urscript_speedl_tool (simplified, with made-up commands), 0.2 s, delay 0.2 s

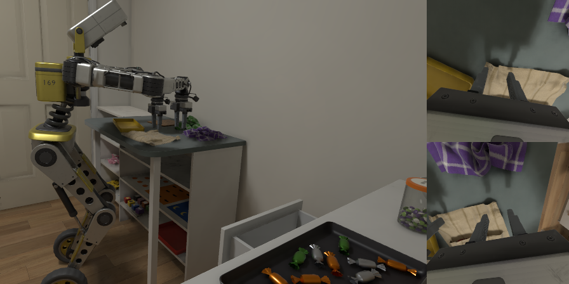R -147 262 1435, 0 100 0, 75 0 -66, 41. L -288 302 1563, 0 100 0, 70 0 -72, 41. Base. Camera 1142, 2 23 97, 100 -7 0

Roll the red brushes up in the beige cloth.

right: speedl(in_tool([0.000, 0.000, 0.000, 0.00, 0.00, 0.00]), a=5)
right: rq_move(159)
left: speedl(in_tool([-0.003, -0.002, 0.035, 0.02, -0.03, 0.02]), a=5)
left: rq_move(159)
set_base([0.000, 0.000, 0.00])
